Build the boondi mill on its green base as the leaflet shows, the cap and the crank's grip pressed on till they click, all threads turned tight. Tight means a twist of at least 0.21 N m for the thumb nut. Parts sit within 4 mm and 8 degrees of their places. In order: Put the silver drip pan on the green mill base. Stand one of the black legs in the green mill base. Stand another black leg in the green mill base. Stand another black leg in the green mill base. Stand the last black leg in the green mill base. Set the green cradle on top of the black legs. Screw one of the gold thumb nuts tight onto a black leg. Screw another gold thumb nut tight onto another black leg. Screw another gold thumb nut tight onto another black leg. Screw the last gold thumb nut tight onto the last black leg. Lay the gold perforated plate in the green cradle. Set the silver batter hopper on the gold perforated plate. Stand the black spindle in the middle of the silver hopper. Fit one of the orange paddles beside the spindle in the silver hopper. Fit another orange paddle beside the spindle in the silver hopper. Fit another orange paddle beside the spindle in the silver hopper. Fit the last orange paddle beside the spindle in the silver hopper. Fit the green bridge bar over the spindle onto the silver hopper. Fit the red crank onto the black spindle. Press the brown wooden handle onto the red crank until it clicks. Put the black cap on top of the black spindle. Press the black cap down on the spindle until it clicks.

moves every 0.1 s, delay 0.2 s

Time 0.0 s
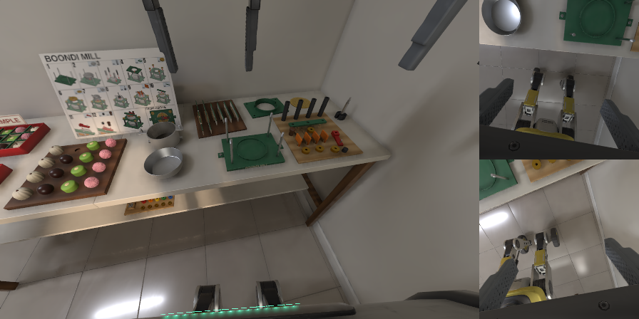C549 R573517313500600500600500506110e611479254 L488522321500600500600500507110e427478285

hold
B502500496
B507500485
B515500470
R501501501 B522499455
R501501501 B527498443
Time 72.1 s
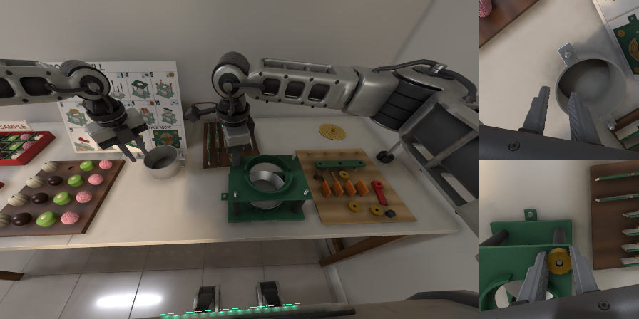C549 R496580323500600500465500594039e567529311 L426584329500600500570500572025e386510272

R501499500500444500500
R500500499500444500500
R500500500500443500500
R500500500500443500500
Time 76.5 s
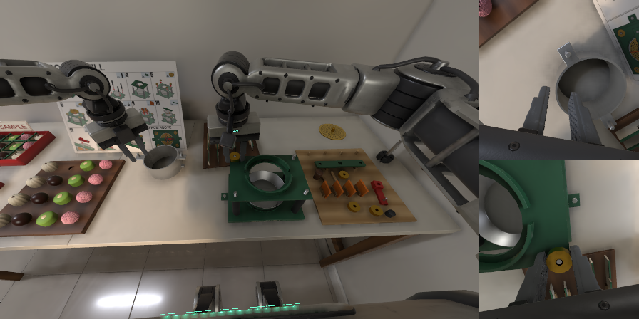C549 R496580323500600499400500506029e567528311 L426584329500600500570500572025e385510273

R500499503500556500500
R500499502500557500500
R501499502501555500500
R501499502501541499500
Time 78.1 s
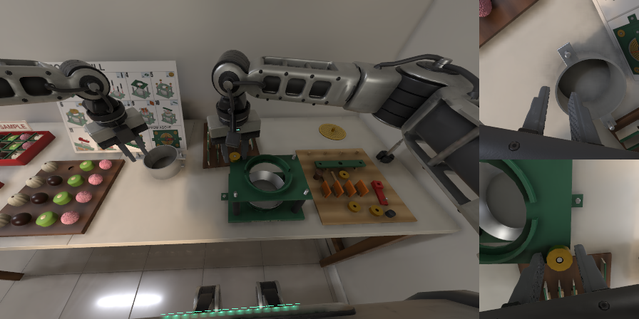C549 R496579324500600500411500455039e567527311 L426584329500600500570500572025e385510272

R499500500500443500500
R499500500500444500500
R500500500500444500500
R500500500500444501500
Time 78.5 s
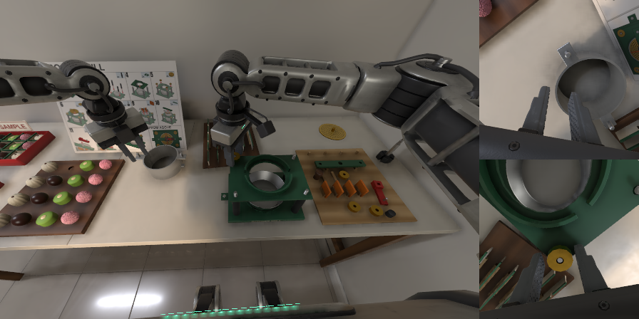C549 R496579324500600500474500404039e567527311 L426584329500600500570500572025e385510272

R500500500500444501500
R500500500500443500500
R500500500500443499500
R500500500500444500500
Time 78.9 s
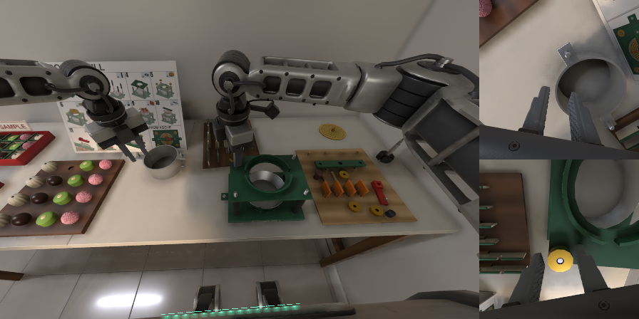C549 R496579324500600500554500416039e567527311 L426584329500600500570500572025e385510272

R500500500500444500500
R500500500500444500500
R500500500500444500500
R500500500500444500500
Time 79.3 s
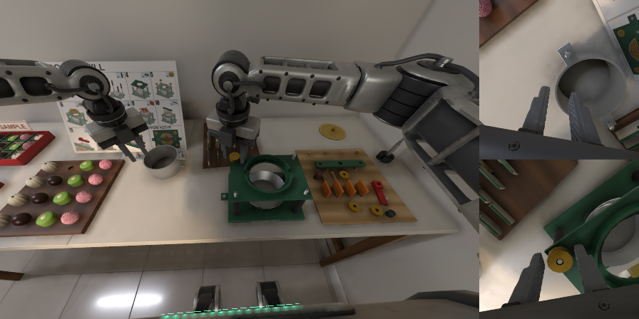C549 R496579323500600500599500484039e567527311 L426584329500600500570500572025e385510272

R500500500500446500500
R500500500500459500500
R500500500500474500500
R500500500500488500500
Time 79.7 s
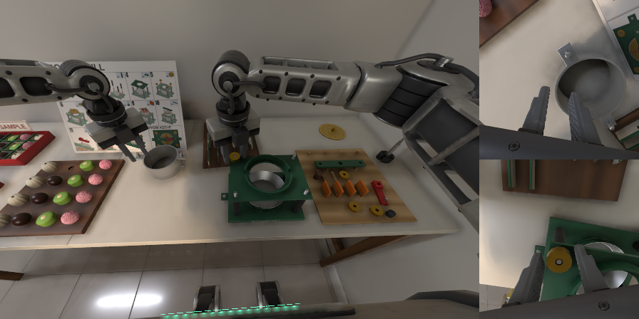C549 R496579323500600500584500555039e567527311 L426584329500600500570500572025e385510272

R500500500500496500500
hold
hold
R500500500500524500478
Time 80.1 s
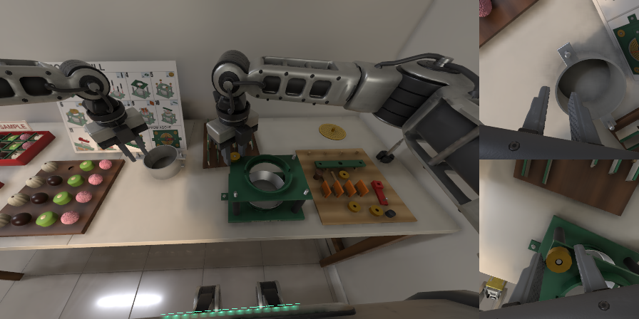C549 R496579323500600500577500564039e567527311 L426584329500600500570500572025e385510272

R500500500500547500500
R501500501500556500500
R500500500500556500500
R500500500500556500500e501496500
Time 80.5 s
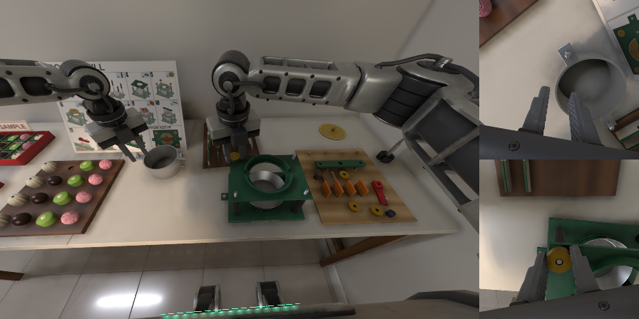C549 R496580323500600500599500515028e567527311 L426584329500600500570500572025e385510272

R500500500500556500500
R500500500500557500500
R500500501500557500500
R499500501500556500500
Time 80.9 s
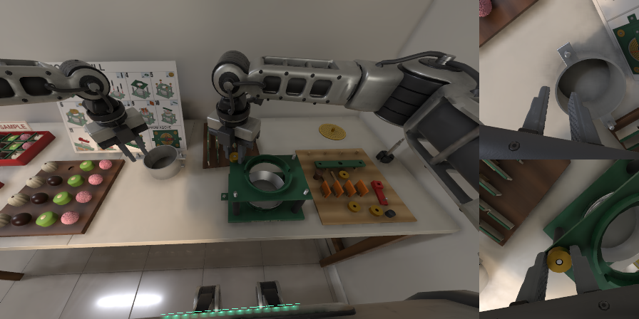C549 R496580323500600500577500437028e567526311 L426584329500600500570500572025e385510272

R499500501500556500500
R499500501500557500500
R500500501500557500500
R500500501500557500500
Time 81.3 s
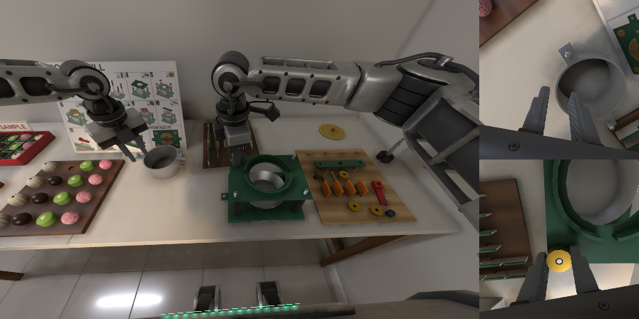C549 R496580323500600500505500400027e567527311 L426584329500600500570500572025e385510273

R500500502500557500500
R500500502500556500500
R500500502500556500500
R500499502500557500500
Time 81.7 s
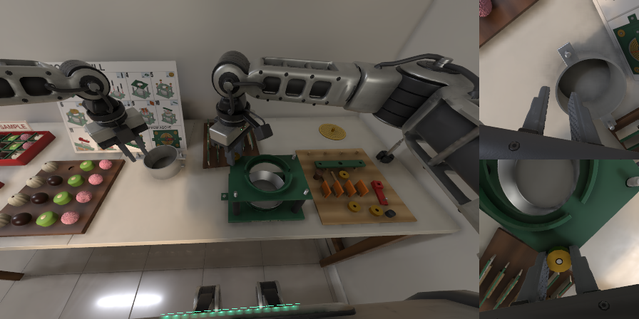C549 R496580323500600500429500429027e567527311 L426584329500600500570500572025e385510273

R500499502500557500500
R500499502500557500500
R500499502500557500500
R500499502500557500500
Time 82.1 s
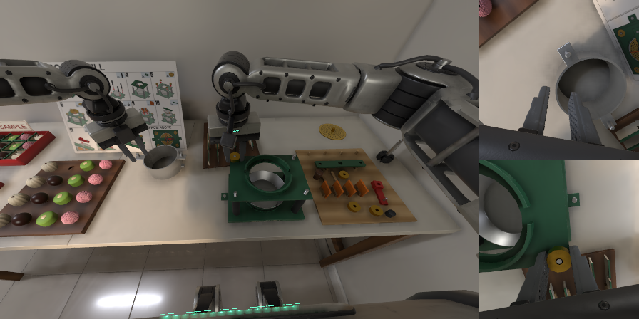C549 R496580323500600500400500506027e567528311 L426584329500600500570500572025e385510273

R500499502500556500500
R500499502500556500500
R500499502500554500500
R500499502500542500500
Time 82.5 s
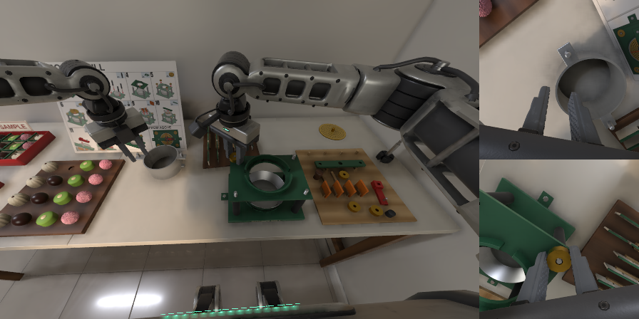C549 R496580323500600500437500578027e567528311 L426584329500600500570500572025e385510273

R500499502500522500512
R500499502500489500500
R500499501500460500500
R500500500500446500500
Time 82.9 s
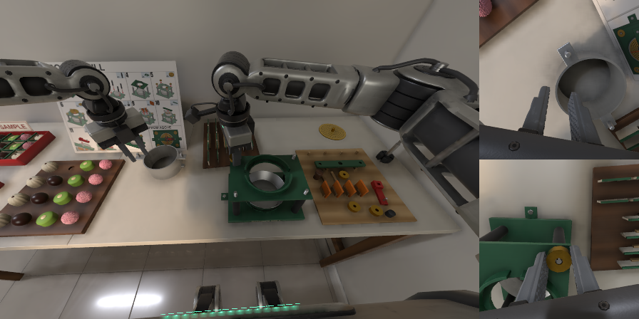C549 R496580324500600500462500593039e567528311 L426584329500600500570500572025e385510272

R500500500500444500500
R501500500500444500500
R500500500500444500500
R500500500500443500500
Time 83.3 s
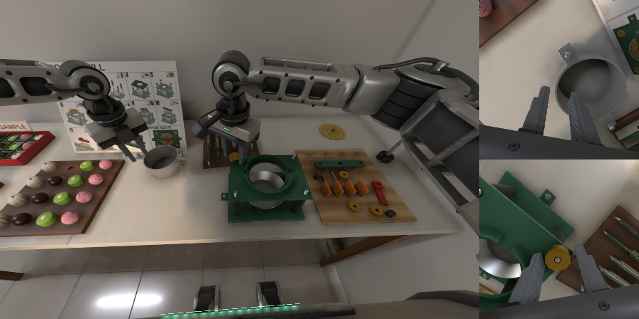C549 R496580324500600500407500537039e567528311 L426584329500600500570500572025e385510272

R500500500500443500500
R500500500500444500500
R500500500500444500500
R500500500500444500500
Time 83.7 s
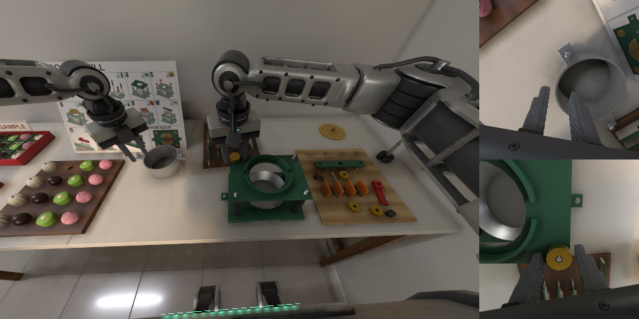C549 R496580324500600499411500455039e567528311 L426584329500600500570500572025e385510272

R500500500500444500500
R500500500500443500500
R500500500500443500500
R500500500500444500500
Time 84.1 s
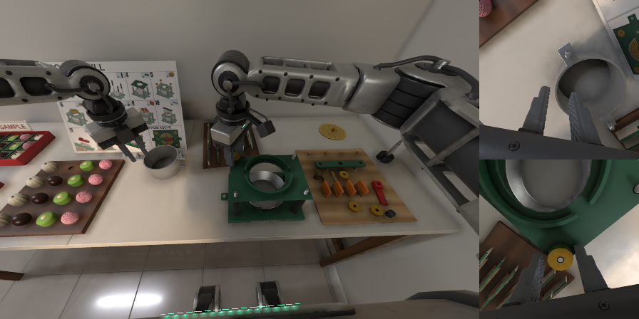C549 R496579324500600500474500404039e567528311 L426584329500600500570500572025e385510272

R500500500500444501500
R500500500500444501500
R500500500500444500500
R500500500500443500500
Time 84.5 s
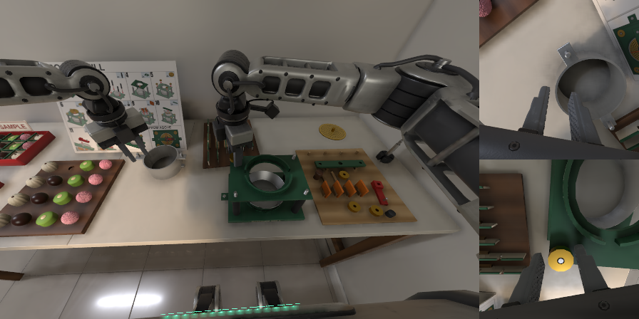C549 R496579324500600500554500416039e567528311 L426584329500600500570500572025e385510272

R500500500500443500500
R500500500500444500500
R500500500500446500500
R500500500500459500500
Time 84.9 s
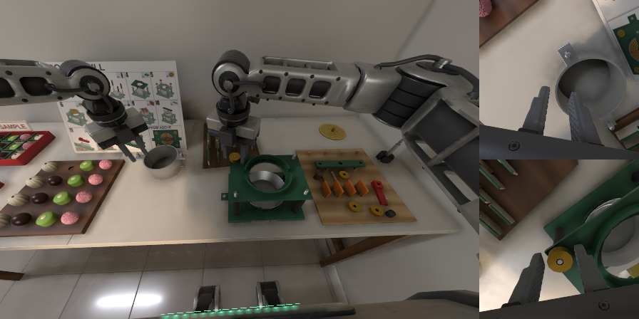C549 R496579324500600500599500484039e567527311 L426584329500600500570500572025e385510272

R500500500500478500478
R500500500500509500500e501496500
R500500500500536500500
R500500500500549500500
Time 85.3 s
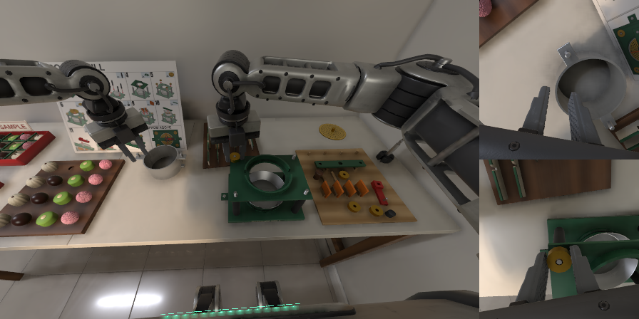C549 R496579324500600500599500514027e567527311 L426584329500600500570500572025e385510272

R500500500500551500500
R500500500500551500500
R500500500500551500500
R499500500500550500500
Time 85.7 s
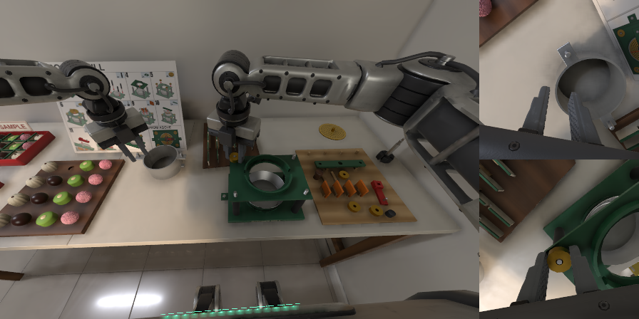C549 R496580324500600500583500444027e568527311 L426584329500600500570500572025e385510272

R499500500500550500500
R499500501500551500500
R499500501500551500500
R499500501500551500500
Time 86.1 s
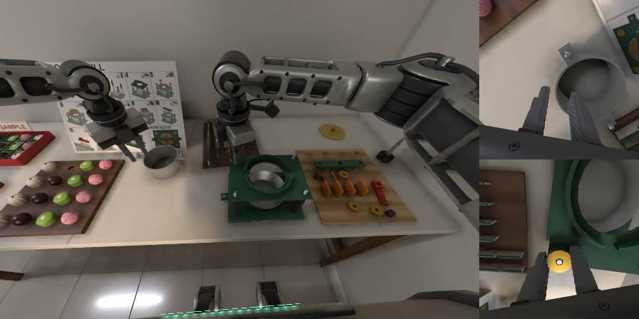C549 R497580323500600500523500403027e568527311 L426584329500600500570500572025e385510272

R499500501500551500500
R499500502500551500500
R499500502500551500500
R499500502500551500500
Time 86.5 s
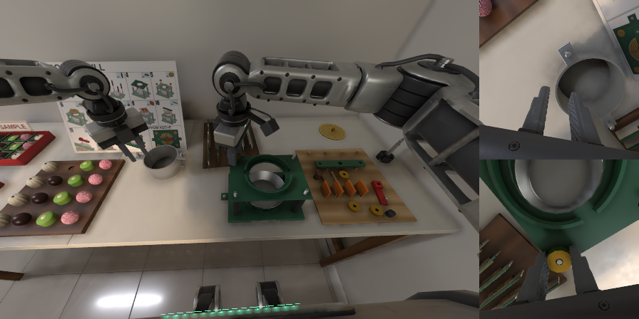C549 R497580323500600500450500414027e568527311 L426584329500600500570500572025e385510273

R499500503500551500500
R499500503500551500500
R499500503500551500500
R500500503500551500500
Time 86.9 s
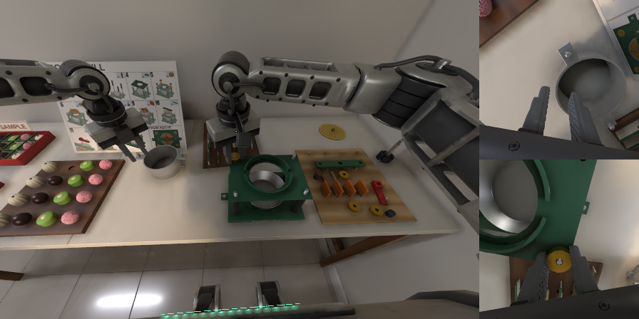C549 R496580323500600500404500471027e567528311 L426584329500600500570500572025e385510273

R500500503501550500500
R500500503501540500500
R500500501500527500500
R500500500500514500500
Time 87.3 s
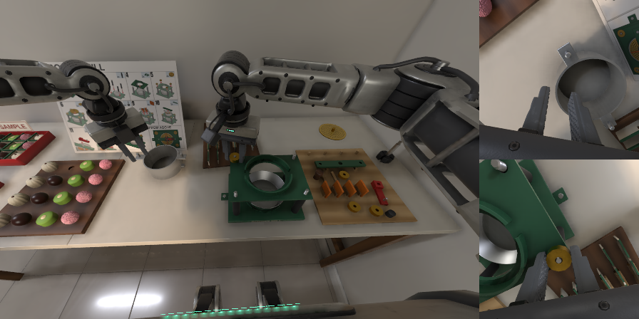C549 R496580324500600500407500536029e567528311 L426584329500600500570500572025e385510272

hold
hold
R499500500500520500500e501495500
R499500500500536500500
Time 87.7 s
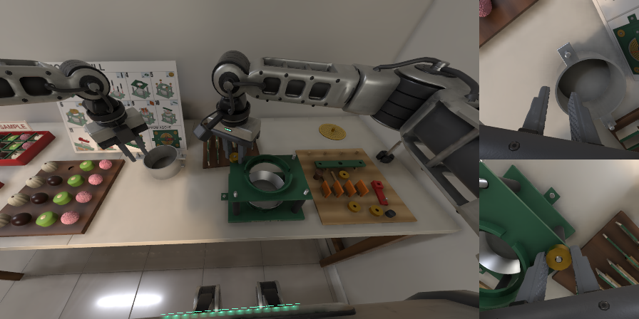C549 R496580324500600500412500547029e567528311 L426584329500600500570500572025e385510272

R499500500500528500500
hold
hold
hold
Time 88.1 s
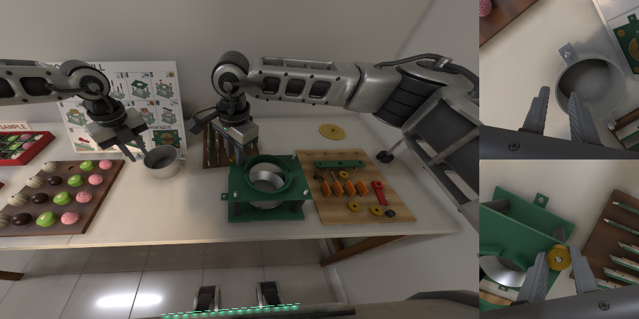C549 R497580323500600500434500575027e567527311 L426584329500600500570500572025e385510272

R499500501500519501500
R499500501500535501500
R499500501500528500500
R499500501500512500500
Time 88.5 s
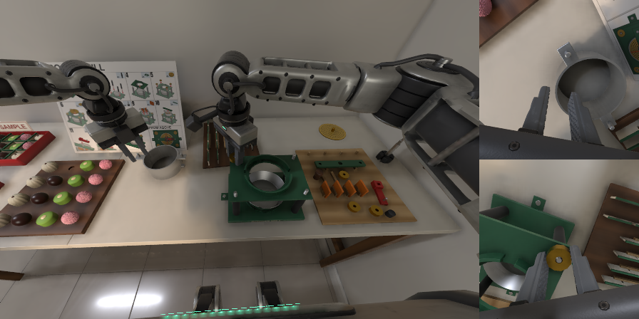C549 R496580323500600500454500589029e567527311 L426584329500600500570500572025e385510273

hold
hold
R500500501501501500510
hold
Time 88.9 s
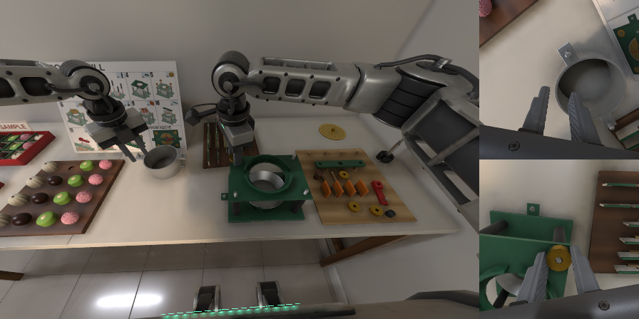C549 R496580323500600499462501593029e567527311 L426584329500600500570500572025e385510272

R500498501
R500491500
R502483499500499500500
R510473497500494500500
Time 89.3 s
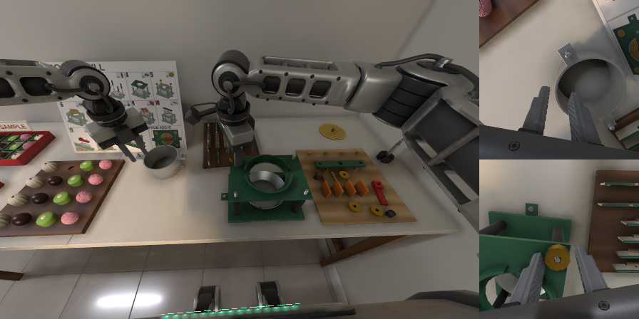C549 R496578324500600500463500593039e567527311 L426584329500600500570500572025e385510272

R521468494499489500506
R536478489500480500500 L500500500
R549493486500473500500
R557505484500469500500
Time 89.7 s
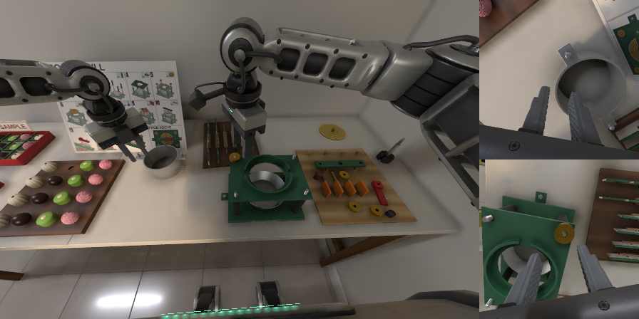C549 R505567321500600500448500585045e576522309 L426585329500600500570500572025e386510272

R559510483499467500500
R559512482499466499500
R560512482500466499500
R560512482500467500500
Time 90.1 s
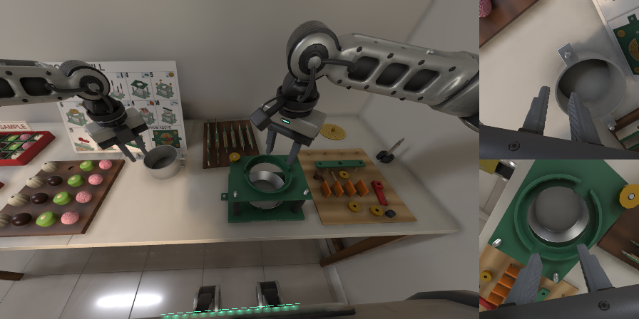C549 R530570314500600500414500551045e600525297 L426585329500600500570500572025e385510272

R560511483500467500500
R559511483500466499500
R559513483500466499500
R557518484500468499500
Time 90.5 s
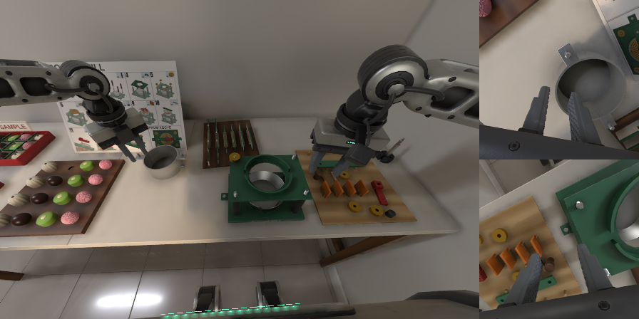C549 R556575307499600500400499504045e620528274 L426584329500600500570500572025e385510272

R552524485500471500500
R537532489499479500500
R522536493500487499500
R510530497500493499500
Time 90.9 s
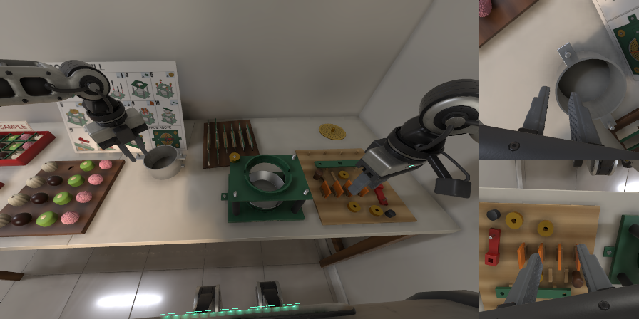C549 R577585301499600500407499464045e629527250 L426584329500600500570500572025e385510273

R504520499
R501509500
hold
R500500500
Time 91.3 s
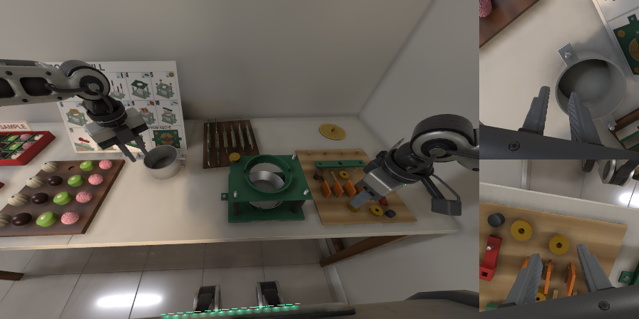C549 R580595300500600500409500459045e629527248 L426584329500600500570500572025e385510272

hold
R500501500
R500504500500498500500
R499509500500495500500
R499515500500495500500
R500519500500495500500
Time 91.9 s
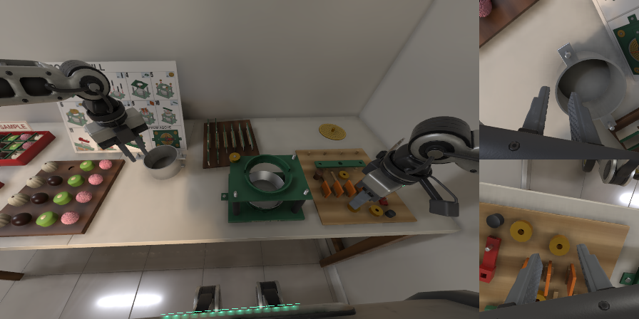C549 R580596300500600500410500457045e629528249 L426584329500600500570500572025e385510272

R500517500
R500512500
R500507500
R500504500500500500460
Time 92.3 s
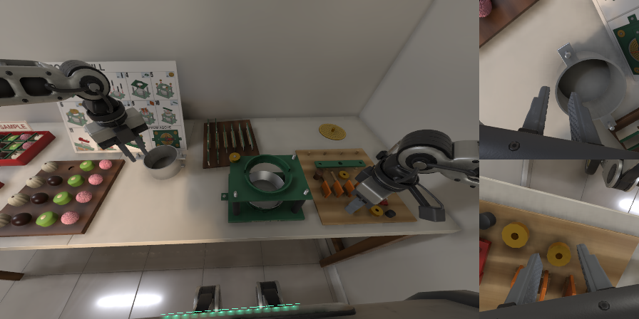C549 R580603300500600500412500452045e629529250 L426584329500600500570500572025e385510272

R500501500500500500460
R500500500500500500460
R500500500500500500490
R500499500500500500490
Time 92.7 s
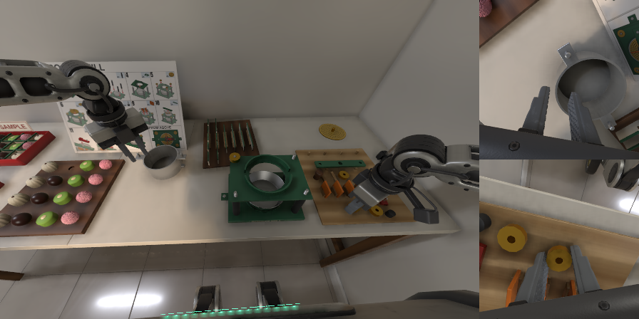C549 R580605300500600500412500452027e629529251 L426584329500600500570500572025e385510272

R500491500500500500490
R499480500500499500500
R497462500500496500500
R493449500500490500500
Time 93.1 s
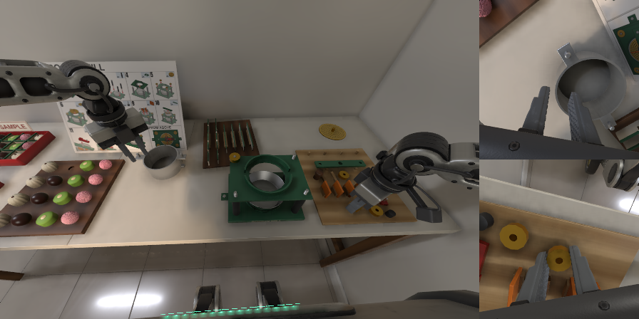C549 R580601300500600500413500451027e629528250 L426584329500600500570500572025e385510272

R483452499500475500500
R473462498500461500500
R467475499500452500500e494500532
R464484499500449500500e490499536
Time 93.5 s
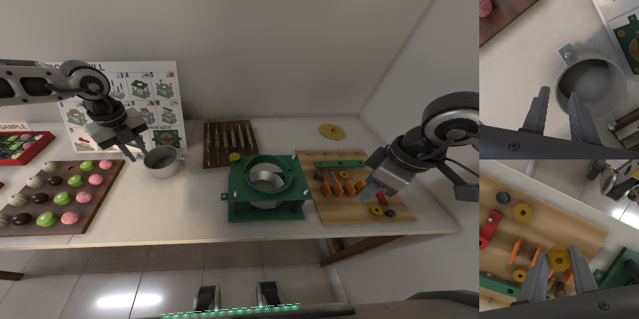C549 R573581299500600501434500424027e628527253 L426584329500600500570500572025e385510272

R463489499500447500500e487499539
R463490498499447500500
R464489499499447500500
R464489499500447500500
